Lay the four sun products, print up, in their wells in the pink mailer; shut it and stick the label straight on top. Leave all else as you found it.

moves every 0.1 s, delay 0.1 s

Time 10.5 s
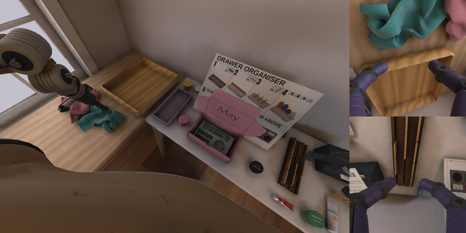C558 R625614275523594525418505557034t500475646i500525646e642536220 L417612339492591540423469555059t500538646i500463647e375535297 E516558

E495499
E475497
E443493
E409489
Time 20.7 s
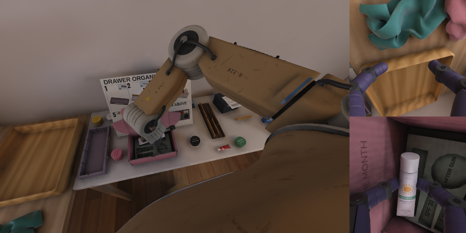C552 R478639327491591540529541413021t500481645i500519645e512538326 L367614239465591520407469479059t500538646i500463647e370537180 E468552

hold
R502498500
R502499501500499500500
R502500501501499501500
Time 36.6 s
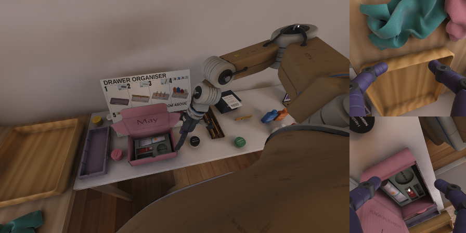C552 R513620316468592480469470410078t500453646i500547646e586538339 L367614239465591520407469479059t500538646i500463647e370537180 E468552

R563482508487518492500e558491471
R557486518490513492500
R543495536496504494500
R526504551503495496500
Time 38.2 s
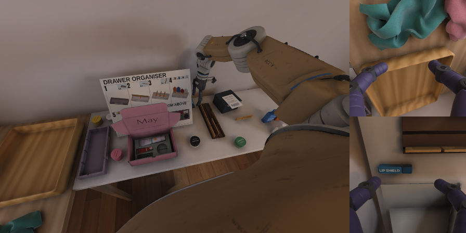C552 R532635392491600497518499402078t500453646i500547646e553544343 L367613239465591520407469479059t500538646i500463647e370537180 E468552

hold
hold
Rt500495500i500491500
Ri500490500
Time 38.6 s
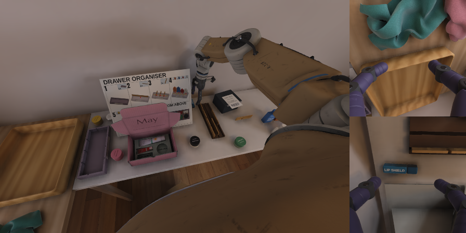C552 R532635393491600498518500402078t500452646i500545646e552544343 L367613239465591520407469479059t500538646i500463647e370537180 E468552

Rt500495500i500491500
Rt500496500i500492500
hold
Rt500497500
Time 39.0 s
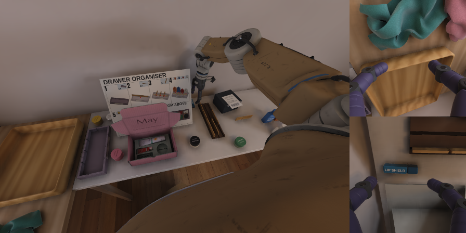C552 R532635393491600499518500402073t500446646i500535647e552544343 L367613239465591520407469479059t500538646i500463647e370537180 E468552

hold
Rt500498500
Rt500498500
Rt500498500
Rt500498500
Rt500498500
hold
Rt500498500
R501498497
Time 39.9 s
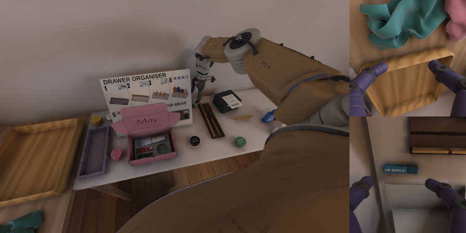C552 R532635393491600499518500402077t500440646i500533647e552544343 L367613239465591520407469479059t500538646i500463647e370537180 E468552

Rt500498500
R501498497
Rt500498500
hold
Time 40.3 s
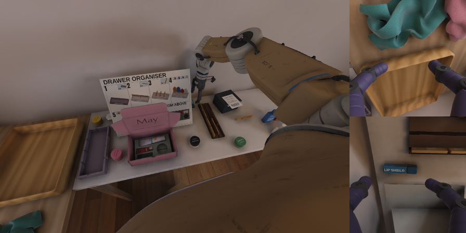C552 R532635392491600499518500402079t500438646i500533647e553543343 L367613239465591520407469479059t500538646i500463647e370537180 E468552

Rt500498500
R500505498
R499516497501500500500t500498500
R499522497
R499522498501501500500t500498500
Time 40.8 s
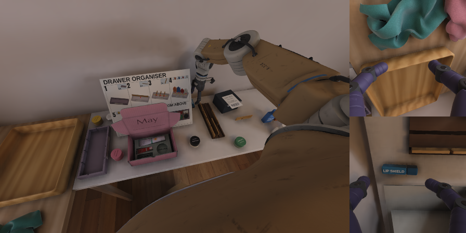C552 R531640392491600499518501402081t500436646i500533647e551548342 L367613239465591520407469479059t500538646i500463647e370537180 E468552

R499519498t500498500
R500515498t500498500
R499510498t500498500
hold
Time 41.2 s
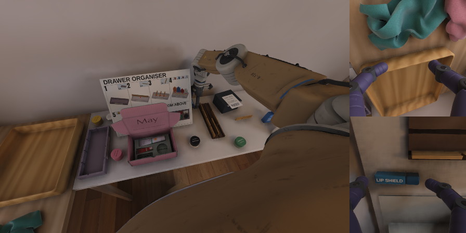C552 R531648392491600499517501401084t500433646i500533647e547555340 L367613239465591520407469479059t500538646i500463647e370537180 E468552

hold
R502498498
hold
hold
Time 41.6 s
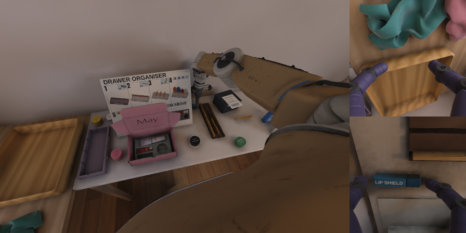C552 R531649392491600500517501401085t500432646i500533647e547555340 L367613239465591520407469479059t500538646i500463647e370537180 E468552

Rt500505501i500495501
hold
Ri500494501
Rt500503500i500493500
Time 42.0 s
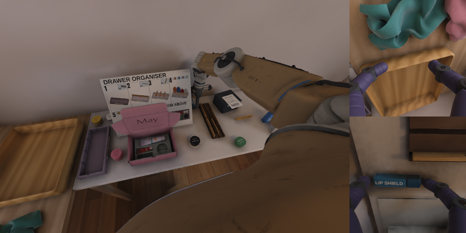C552 R531649392491600500517501401076t500437647i500529647e547555340 L367613239465591520407469479059t500538646i500463647e370537180 E468552

Rt500503500i500493500
Rt500503500i500493499
Rt500503500i500493499
Ri500492499
Ri500492498
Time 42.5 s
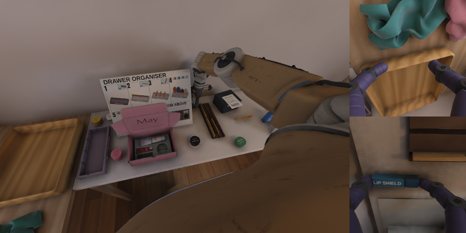C552 R531649392491600500517501401067t500439646i500522648e547555340 L367613239465591520407469479059t500538646i500463647e370537180 E468552

Ri500491498
Rt500504500i500491497
Rt500505500i500491497
R501496498t500507501i500491497
R502484497
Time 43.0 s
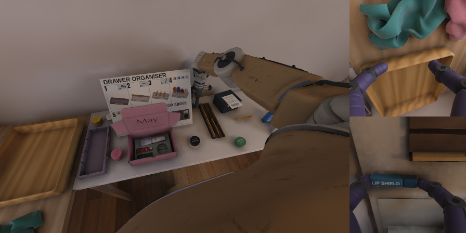C552 R530648392491600500517501401066t500438646i500520647e547555340 L367613239465591520407469479059t500538646i500463647e370537180 E468552

R503471492499500500500
R506470475497498500500
R509475458495496500500
R510480447493495501500
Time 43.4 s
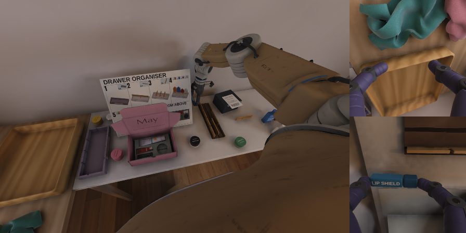C552 R532639386491600498519499402066t500438646i500520647e563542343 L367613239465591520407469479059t500538646i500463647e370537180 E468552

R511485442492495502500
R510488441492495502500
R510488441492495501500
R510488441491494501500
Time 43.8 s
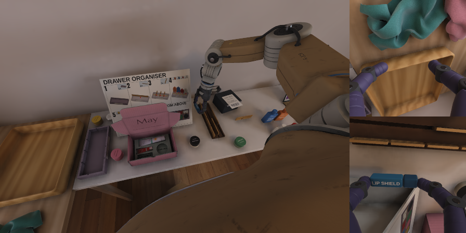C552 R536632359490599487527490404066t500438646i500520647e582539340 L367613239465591520407469479059t500538646i500463647e370537180 E468552

R510488440491494502500
R511489440491495502500e525496488
R511489440492495502500
R509489441492495502500
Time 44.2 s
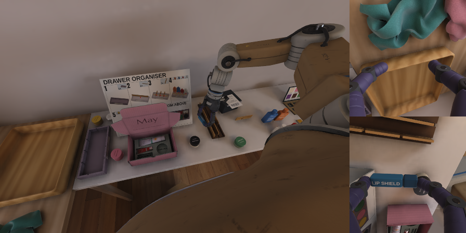C552 R540628335489597477535482408066t500438646i500520647e594537335 L367613239465591520407469479059t500538646i500463647e369537180 E468552

R505489440492493503500
R494490442494487504500
R480492447497481505500
R464496462501476506500
